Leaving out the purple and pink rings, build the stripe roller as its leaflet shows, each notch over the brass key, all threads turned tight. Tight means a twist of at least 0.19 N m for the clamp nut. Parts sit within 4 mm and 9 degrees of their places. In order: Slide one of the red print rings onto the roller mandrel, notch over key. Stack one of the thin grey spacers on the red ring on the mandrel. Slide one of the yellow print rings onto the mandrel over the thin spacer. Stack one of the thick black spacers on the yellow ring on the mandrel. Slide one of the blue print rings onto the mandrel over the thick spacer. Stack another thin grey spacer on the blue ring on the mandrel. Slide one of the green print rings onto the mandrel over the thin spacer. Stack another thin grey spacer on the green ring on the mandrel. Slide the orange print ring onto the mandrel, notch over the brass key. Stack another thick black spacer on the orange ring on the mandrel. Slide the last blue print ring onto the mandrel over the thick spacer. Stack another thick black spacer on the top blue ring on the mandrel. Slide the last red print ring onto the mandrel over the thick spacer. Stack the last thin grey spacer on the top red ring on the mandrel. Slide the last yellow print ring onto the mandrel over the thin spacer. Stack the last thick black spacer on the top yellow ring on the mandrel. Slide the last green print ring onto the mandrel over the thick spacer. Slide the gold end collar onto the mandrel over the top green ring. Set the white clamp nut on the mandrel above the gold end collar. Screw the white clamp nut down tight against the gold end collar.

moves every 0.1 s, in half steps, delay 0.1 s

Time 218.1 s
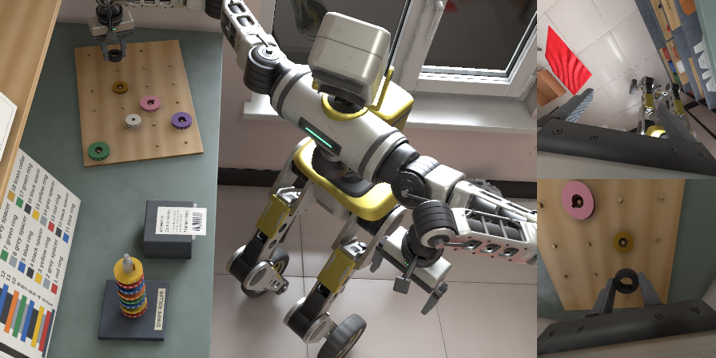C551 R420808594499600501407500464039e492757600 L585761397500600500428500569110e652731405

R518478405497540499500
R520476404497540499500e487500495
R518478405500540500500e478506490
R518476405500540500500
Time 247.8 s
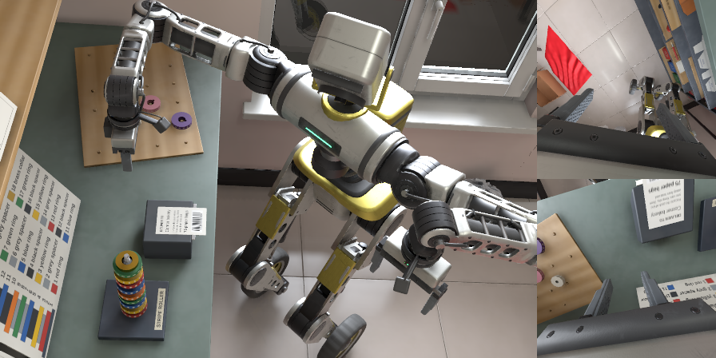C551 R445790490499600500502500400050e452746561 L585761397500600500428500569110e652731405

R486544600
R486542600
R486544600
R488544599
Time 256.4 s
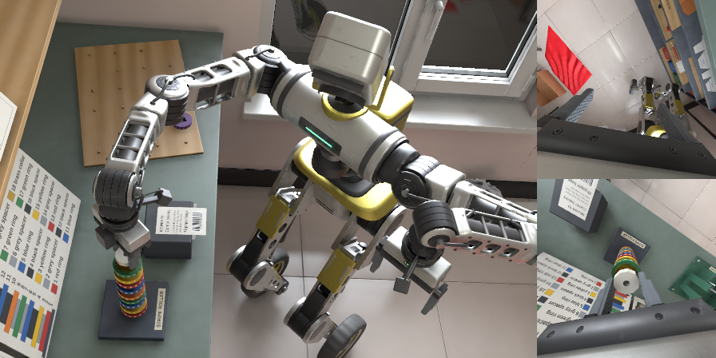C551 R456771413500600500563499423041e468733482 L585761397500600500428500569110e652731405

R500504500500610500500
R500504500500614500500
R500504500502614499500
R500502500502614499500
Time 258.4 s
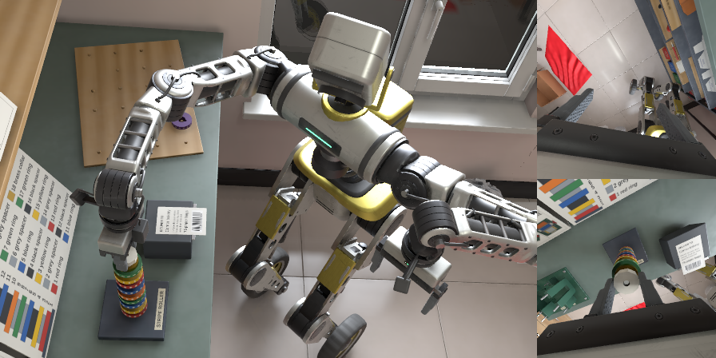C551 R456771413500600500539500592041e470729482 L585761397500600500428500569110e652731405

R498502501500612500500
R498502501500606500500
R500502500500592500500
R500502500500556500500
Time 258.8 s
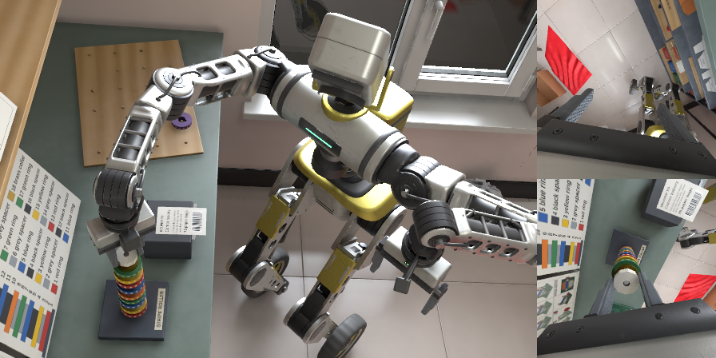C551 R456771413500600500592500540041e470728483 L585761397500600500428500569110e652731405

hold
hold
hold
R498502501500500500510
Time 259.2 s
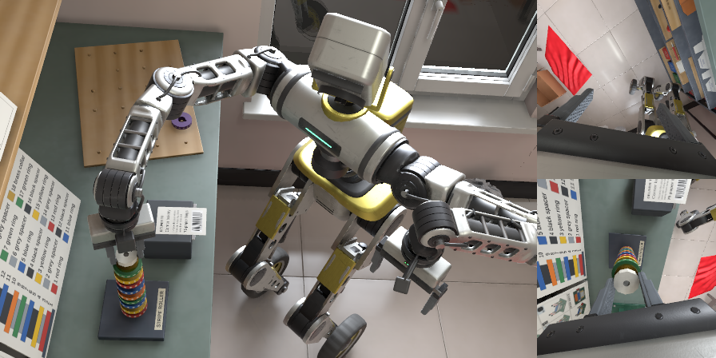C551 R456771413500600500595500532041e470728483 L585761397500600500428500569110e652731405

R498500501500500500508
hold
hold
R502500499500480500500
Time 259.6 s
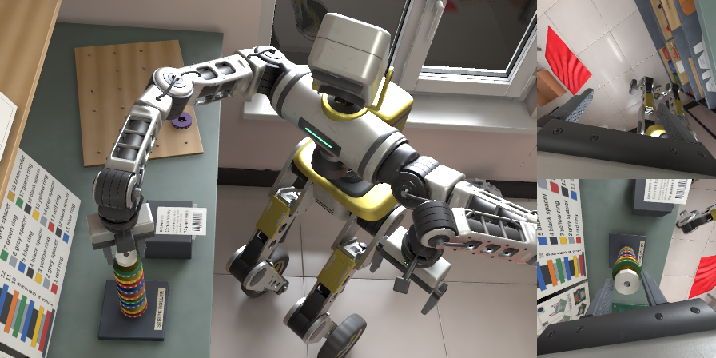C551 R456771413500600500595500532049e470728483 L585761397500600500428500569110e652731405

R502500499500446500500
R500500500500416500500
R500500500500400500500
R500500500500392500500
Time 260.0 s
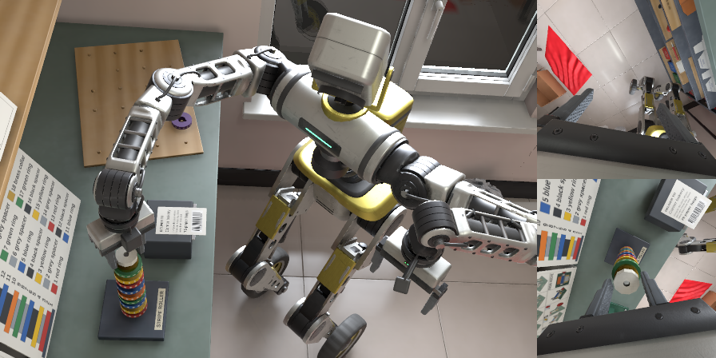C551 R456771413500600500565500576049e470729482 L585761397500600500428500569110e652731405

R500500500500390500500e500498500
R500500500500390500500
R499500498498390501500
R500500500498390501500
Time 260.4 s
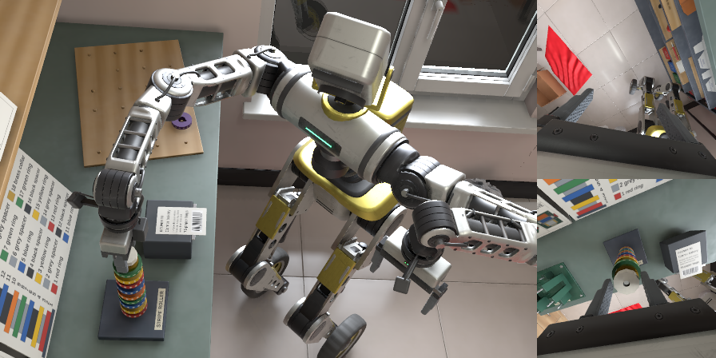C551 R456771413500600500501500600049e470729482 L585761397500600500428500569110e652731405

R500500500500390500500
R500500500500390500500
R500500500500390500500
R498500501500390500500
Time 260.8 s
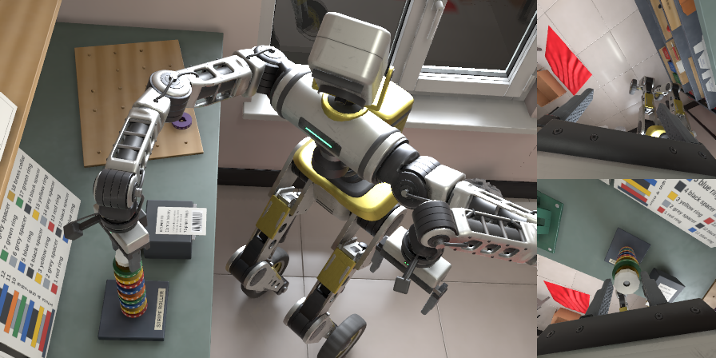C551 R456771413500600500422500562049e469730482 L585761397500600500428500569110e652731405

R500500500500390500500
R502500499500390500500
R500500500500390500500
R500500500500390500500
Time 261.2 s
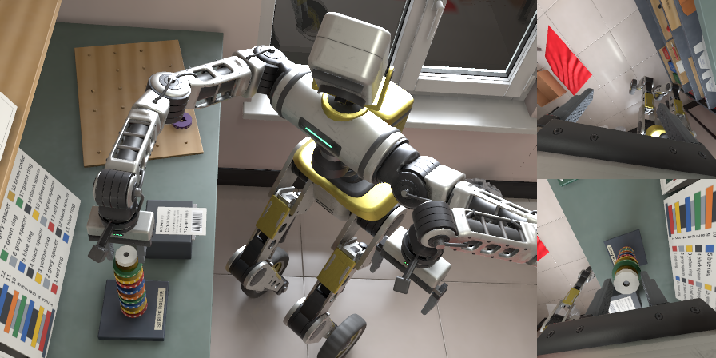C551 R456771413500600500400500496049e469731482 L585761397500600500428500569110e652731405

R500500500498390501500
R500500500498390501500
R498500501500390500500
R500502500500390500500
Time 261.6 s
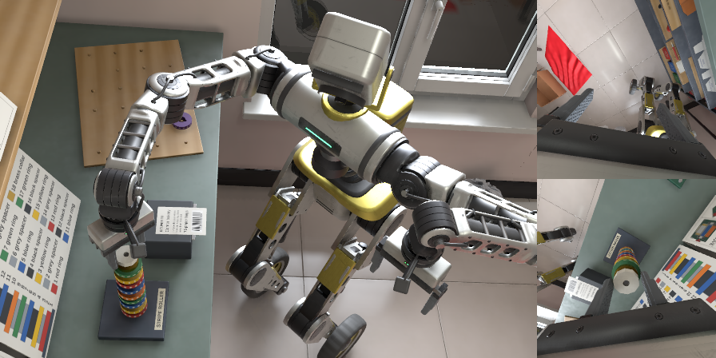C551 R456771413500600499433500425049e468732483 L585761397500600500428500569110e652731405

R502500499500390500500
R500500500500390500500
R500500500500390500500
R500500500500394500500
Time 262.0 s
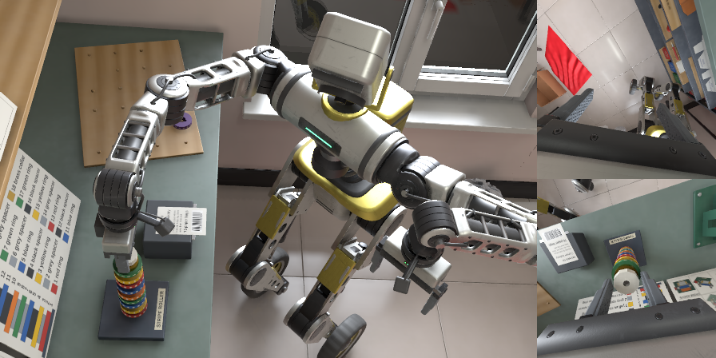C551 R456771413500600500508500400049e468733482 L585761397500600500428500569110e652731405

R500500500500404500500
R500500500500430500500
R500500500500466500500
R500500500500490500500
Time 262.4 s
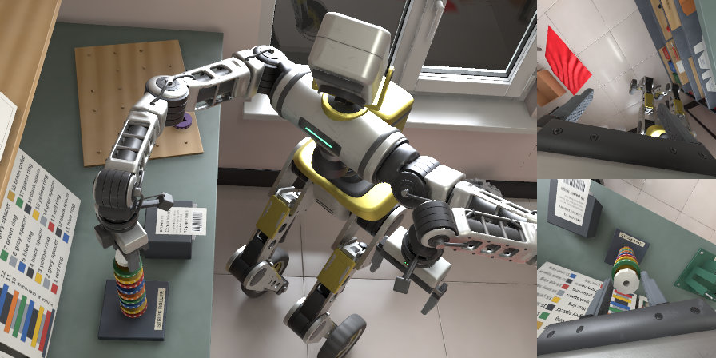C551 R456771413501600500563499422049e468733482 L585761397500600500428500569110e652731405

hold
R500500500500500500484
hold
hold
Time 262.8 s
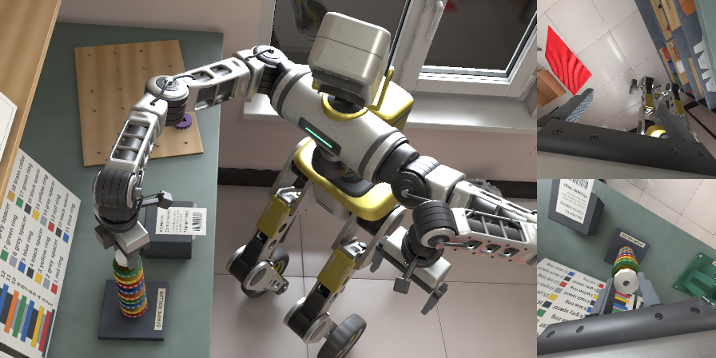C551 R456771413501600500564499423038e468733482 L585761397500600500428500569110e652731405

hold
R500500500500520500493
R500500500500552500504
R500500500500582500500
R500500500500598500500
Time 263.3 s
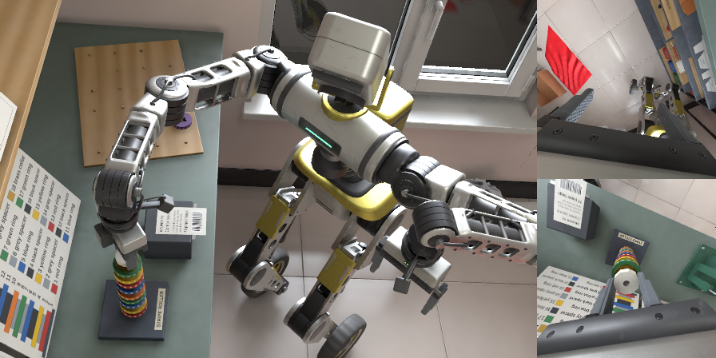C551 R456771413501600500550499413038e468733482 L585761397500600500428500569110e652731405

R500500500500606500500
R500500500500608500500
R500500500502608499500
R500500500502608499500
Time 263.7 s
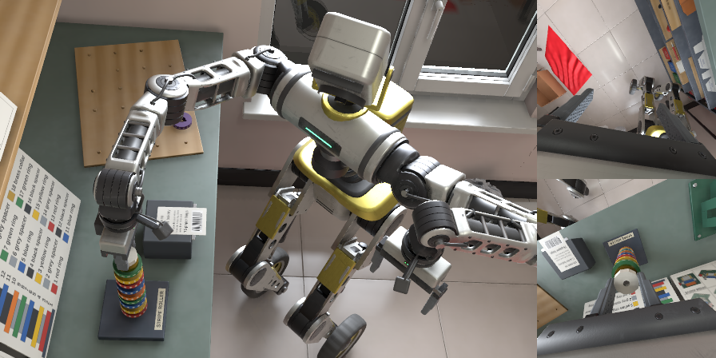C551 R456771413500600500468500405038e468733482 L585761397500600500428500569110e652731405

R500500500500608500500e502490499
R500500500502608499500
R500500500502608499500
R499500498500608500500
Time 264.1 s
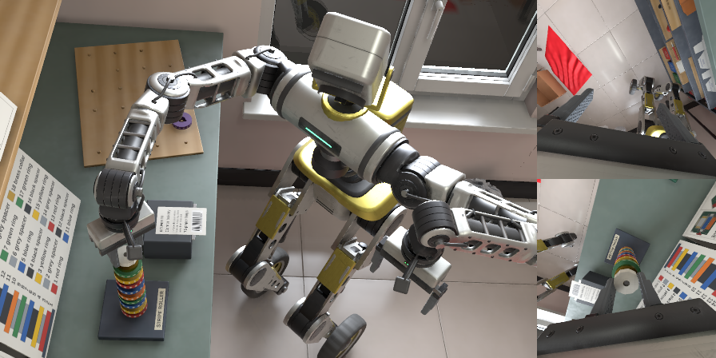C551 R456771413500600500410500456038e469731482 L585761397500600500428500569110e652731405

R499500498499608498500
R499500498499608498500
R499500498499608498500
R499500498499608498500
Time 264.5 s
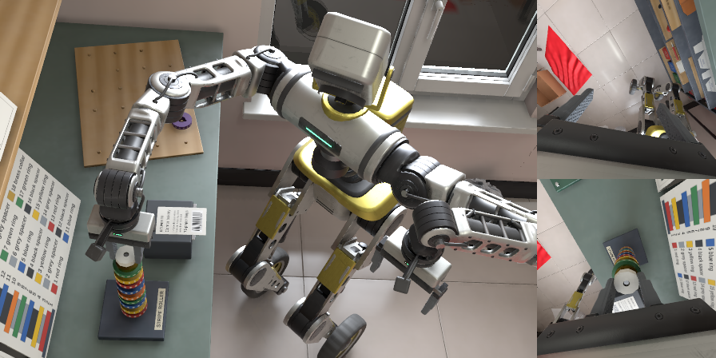C551 R456771413500600500403500523038e469731482 L585761397500600500428500569110e652731405

R499500498499608498500
R499500498499608498500
R499500498499608498500
R499500498500608500500
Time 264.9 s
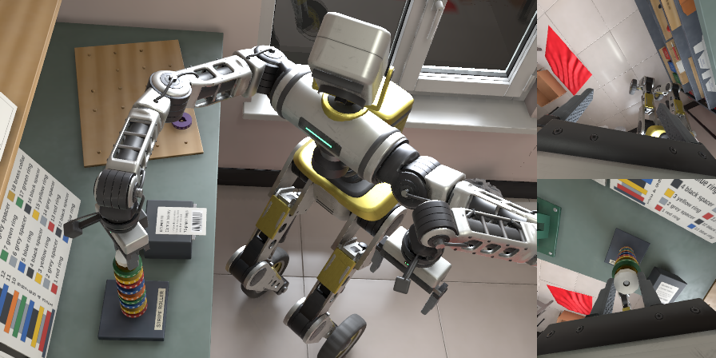C551 R456771413500600500448500585038e469730482 L585761397500600500428500569110e652731405

R497500499500608500500
R497500499500608500500
R497500499500610500500
R497500499500610500500
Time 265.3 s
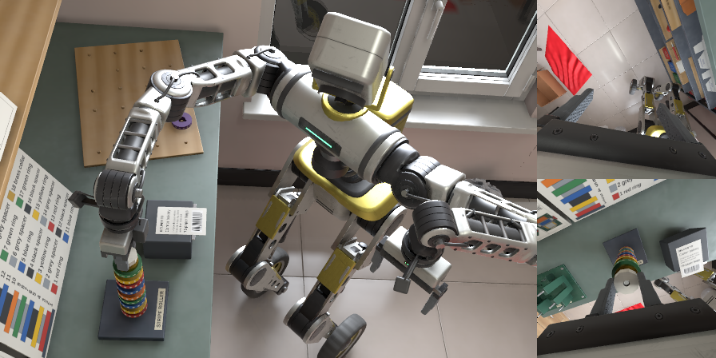C551 R456771413500600500533500594038e469729482 L585761397500600500428500569110e652731405

R498500501500604500500e502488504
R498500501500594500500
R498500501500570500500
R500500500500534500500
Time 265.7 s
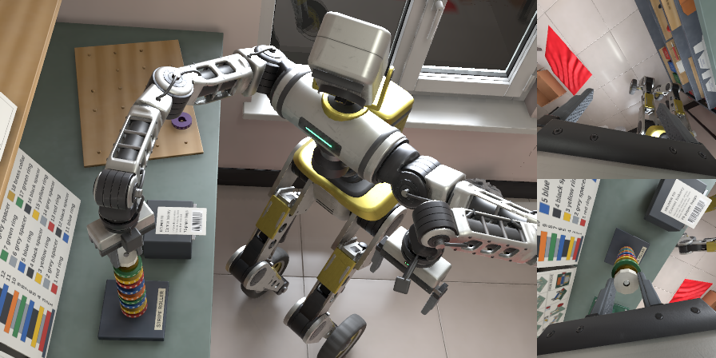C551 R456772413500600500583500555038e470728483 L585761397500600500428500569110e652731405

R500500500500510500500
hold
hold
R498500501500500500511
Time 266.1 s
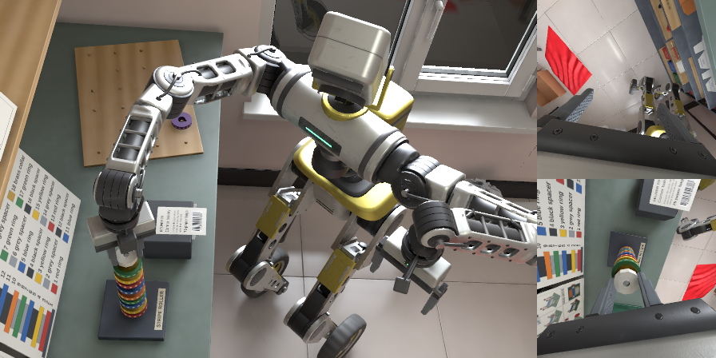C551 R456772413500600500591500541038e470728483 L585761397500600500428500569110e652731405

hold
hold
hold
R502500499500480500500
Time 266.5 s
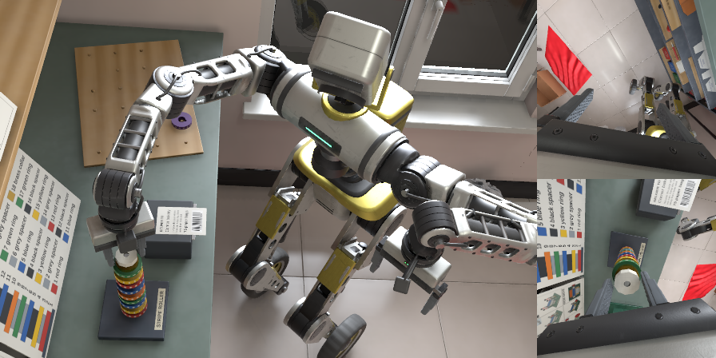C551 R456771413500600500591500541049e470728483 L585761397500600500428500569110e652731405

R502500499500446500500
R500502500500418500500
R500502500500402500500
R500500500500396500500
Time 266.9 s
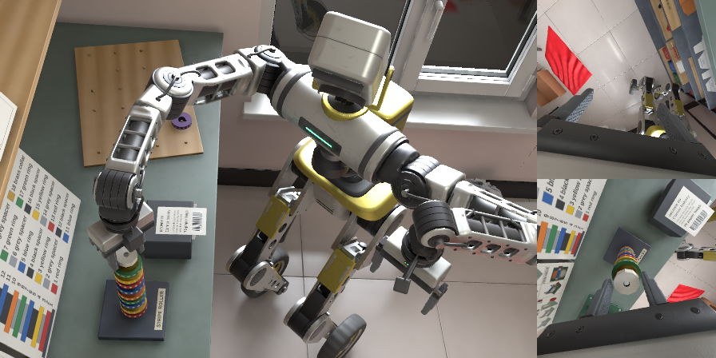C551 R456772413500600500565500576049e470728483 L585761397500600500428500569110e652731405

R500498500500392500500
R500498500498392501500
R500500500498392501500
R500500500500392500500
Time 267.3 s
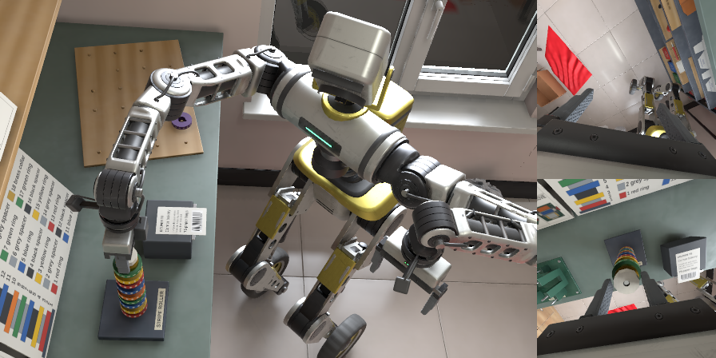C551 R456771413500600500493500600049e469729483 L585761397500600500428500569110e652731405

R500500500500392500500
R499502498500392500500
R498500501500392500500
R500500500500392500500
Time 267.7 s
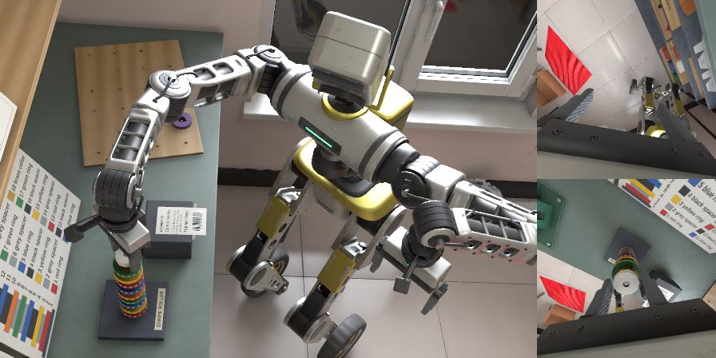C551 R456772413500600500424500565049e469730483 L585761397500600500428500569110e652731405

R500500500500392500500
R500500500500392500500
R500500500498392501500
R500500500498394501500
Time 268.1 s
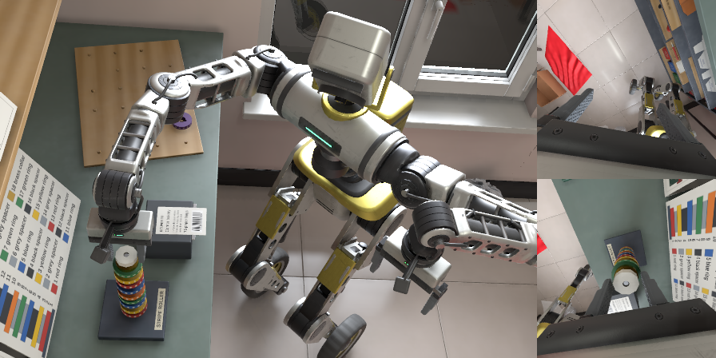C551 R456772413500600500400500491049e469731482 L585761397500600500428500569110e652731405

R500500500500394500500
R502500499500392500500
R502500499500392500500
R498500501500392500500
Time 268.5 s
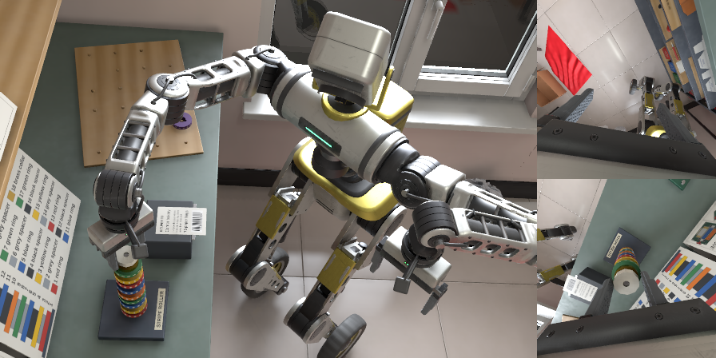C551 R456772413500600500436500423049e468732482 L585761397500600500428500569110e652731405

R500500500500392500500
R500500500500392500500
R500500500500392500500
R500500500500398500500
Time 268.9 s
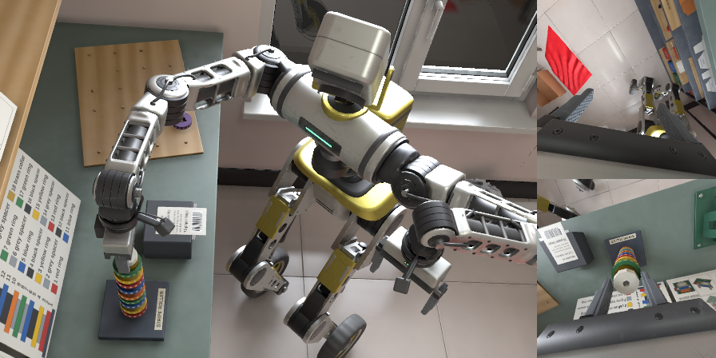C551 R456772413500600500509500400049e468733482 L585761397500600500428500569110e652731405

R500500500500406500500
R500500500500430500500
R500500500500466500500
hold
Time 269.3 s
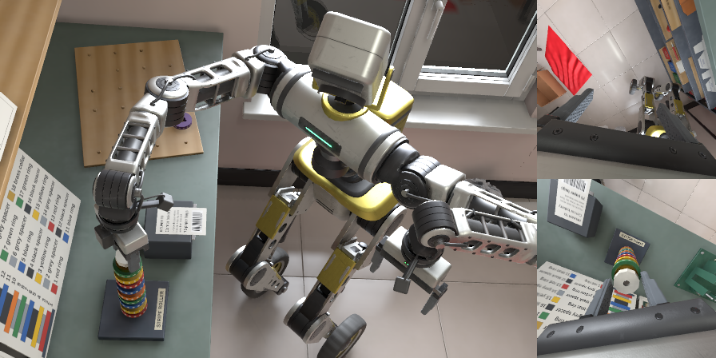C551 R456772413501600500563500422049e468733482 L585761397500600500428500569110e652731405

hold
R500500500500500500484
hold
hold
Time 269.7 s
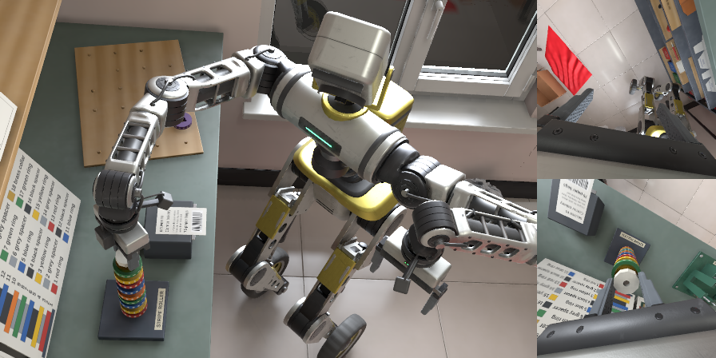C551 R456772413501600500564500423041e468733482 L585761397500600500428500569110e652731405

hold
R500500500500518500500
R500500500500552500490
R500500500500582500500
R500500500500598500500
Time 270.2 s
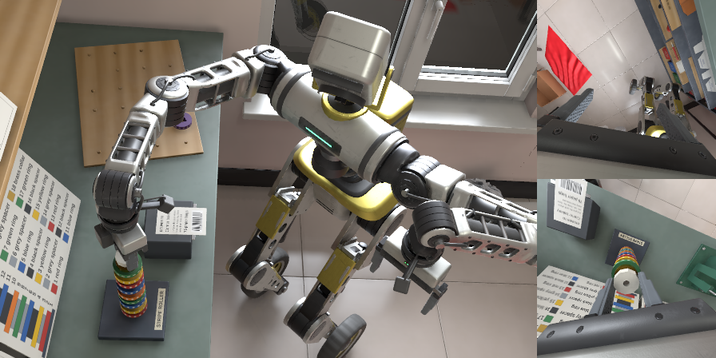C551 R456772413501600500543500410041e468733482 L585761397500600500428500569110e652731405

R500500500500606500500
R500500500500608500500
R500500500500608500500
R500500500500608500500
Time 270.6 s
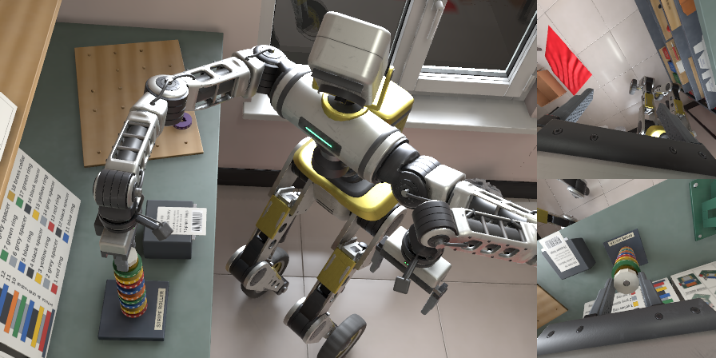C551 R456772413500600500478500402041e468733482 L585761397500600500428500569110e652731405

R500500500500608500500e503488501
R499500498500608500500
R499500498500608500500
R499500498500608500500
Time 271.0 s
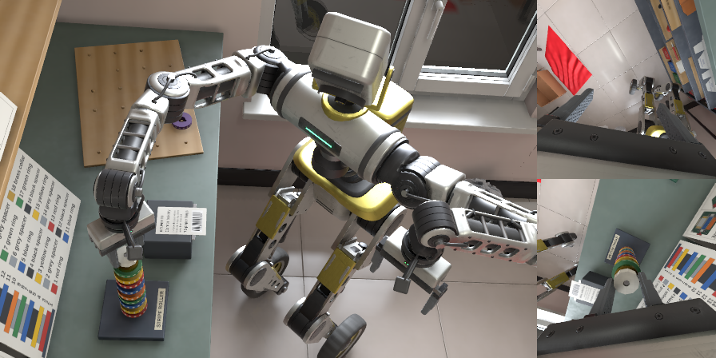C551 R456772413500600500410500456041e469731483 L585761397500600500428500569110e652731405

R499500498500608500500
R499500498500608500500
R499500498499608498500
R499500498499608498500
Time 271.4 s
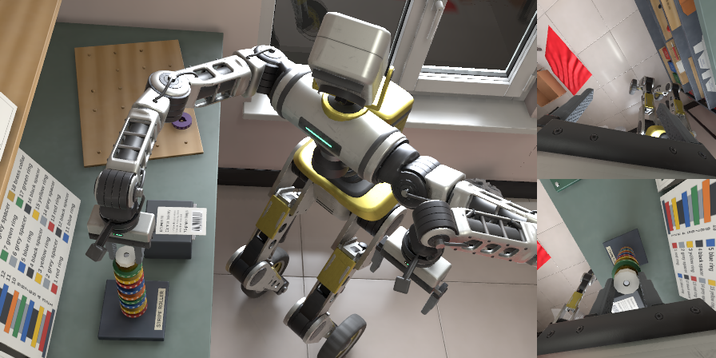C551 R456772413500600500403500523041e469731483 L585761397500600500428500569110e652731405

R499500498499608498500
R499500498499608498500
R499500498499608498500
R499500498499610498500
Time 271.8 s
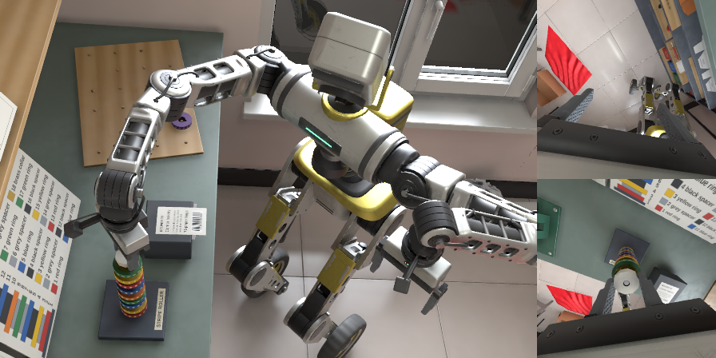C551 R456772413500600500448500585041e469730483 L585761397500600500428500569110e652731405

R497500499499610498500
R497500499500608500500
R497500499500608500500
R497500499500608500500
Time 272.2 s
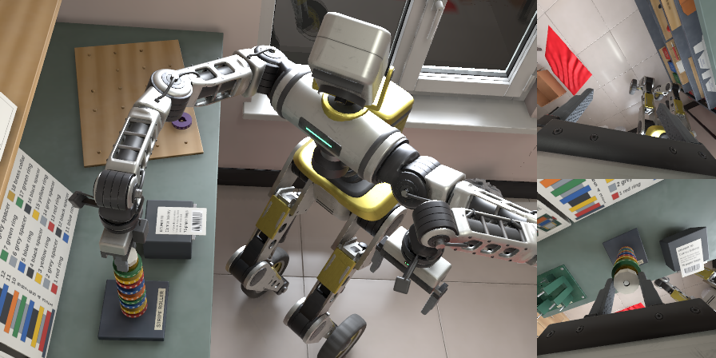C551 R456772413500600500533500594041e469729482 L585761397500600500428500569110e652731405

R498500501500604500500
R498500501500594500500
R498500501500570500500
R498500501500534500500
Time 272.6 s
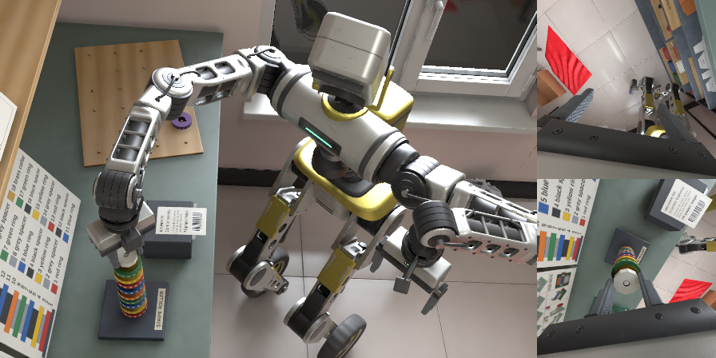C551 R456772413501600500583500555041e469729483 L585761397500600500428500569110e652731405

R498500501500510500500
hold
hold
R498500501500500500510
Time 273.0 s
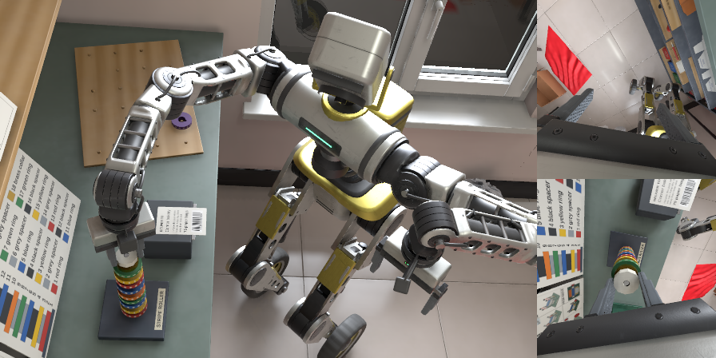C551 R456772413501600500591500541041e469728483 L585761397500600500428500569110e652731405

R498500501500500500509
R500500500
hold
R502500499500480500500
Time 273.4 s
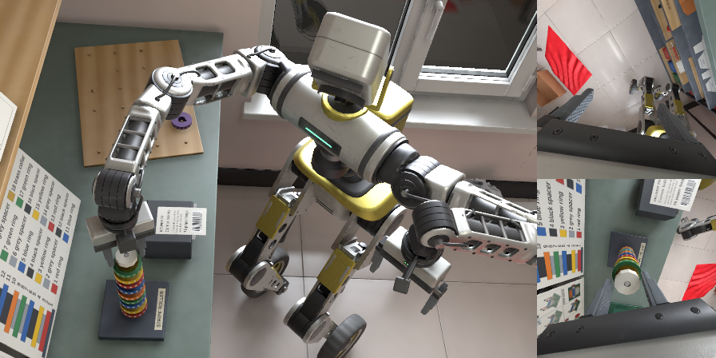C551 R455772413500600500591500541050e469728483 L585761397500600500428500569110e652731405

R500500500500446500500
R500500500500418500500
R500500500500402500500
R500500500500396500500
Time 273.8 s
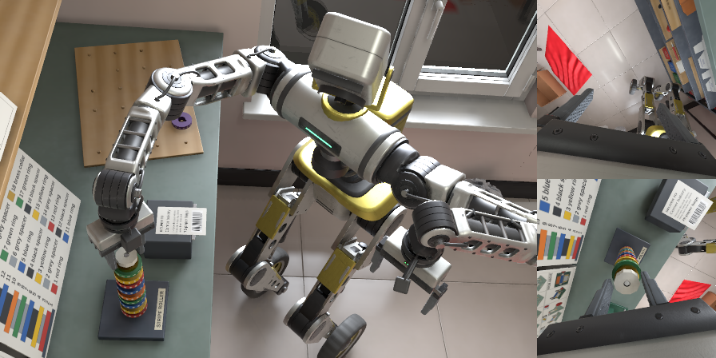C551 R456772413501600500572500569050e469729483 L585761397500600500428500569110e652731405

R500500500498392501500
R500502500498392501500
R500502500500392500500
R500500500500392500500
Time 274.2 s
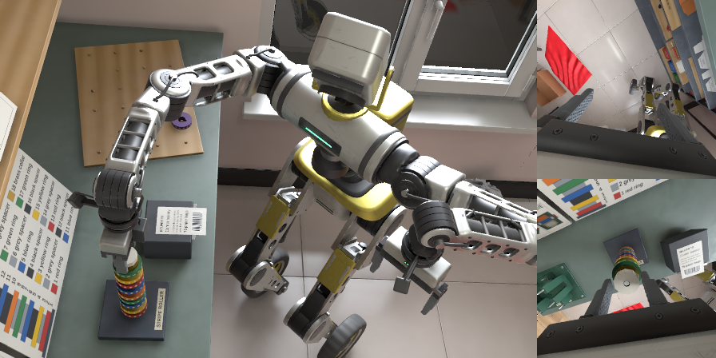C551 R456772413500600499503501600050e469730483 L585761397500600500428500569110e652731405

R502500499500392500500
R500500500498392501500
R500500500498392501500
R500500500500392500500
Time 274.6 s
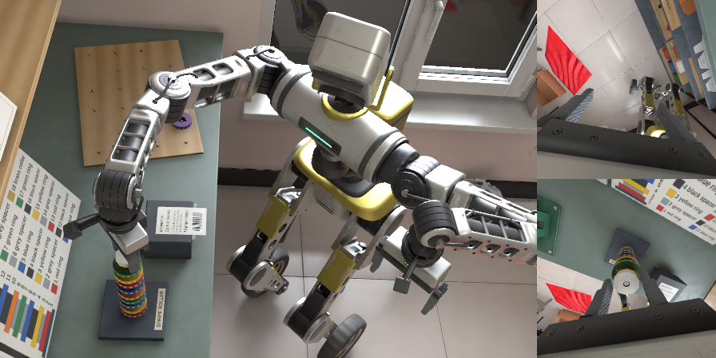C551 R456772413501600500431501572050e469731482 L585761397500600500428500569110e652731405

R500500500501392502500
R500500500500392500500
R500500500500392500500
R500500500500392500500
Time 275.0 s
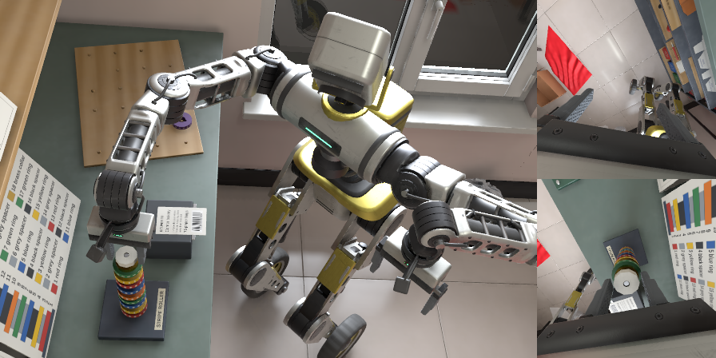C551 R456772413500600500400500501050e468732482 L585761397500600500428500569110e652731405

R500500500500392500500
R500500500500394500500
R500500500498394501500
R500500500498392501500
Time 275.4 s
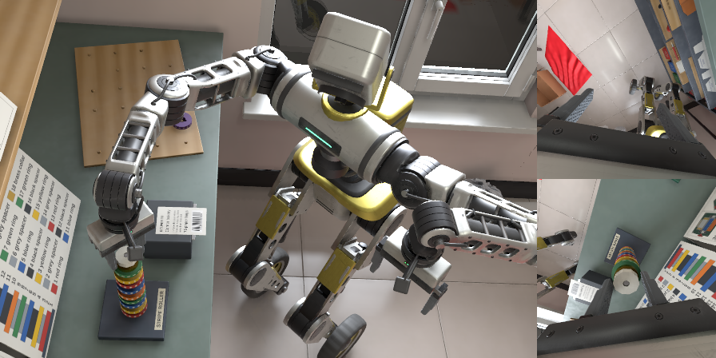C551 R456772413500600500436500424050e468733482 L585761397500600500428500569110e652731405

R498500501500392500500
R500500500500392500500
R502500499500392500500
R500500500500396500500
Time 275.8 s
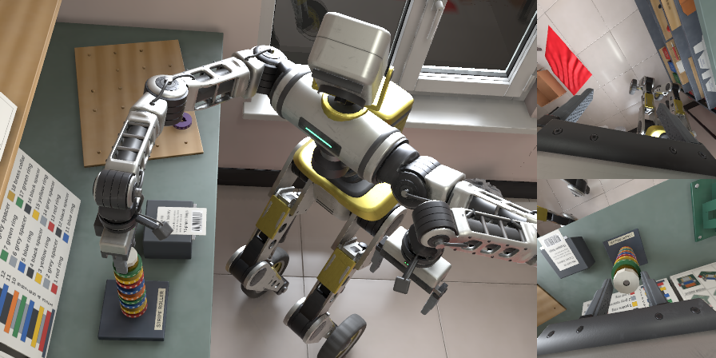C551 R456772413500600500499500400050e468733482 L585761397500600500428500569110e652731405

R500500500500406500500
R500500500500430500500
R500500500500466500500
hold
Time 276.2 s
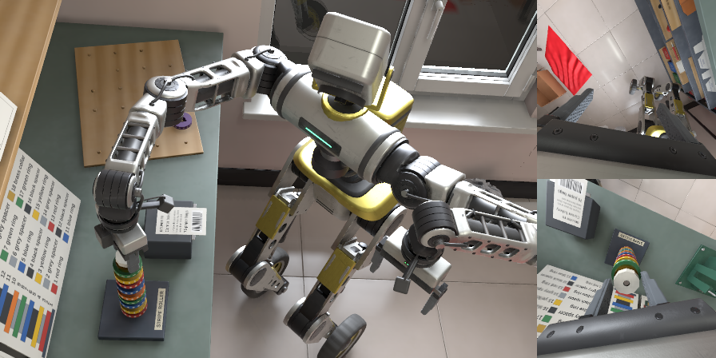C551 R456772413501600500561499421050e468734482 L585761397500600500428500569110e652731405

hold
R500500500500500500484
hold
hold
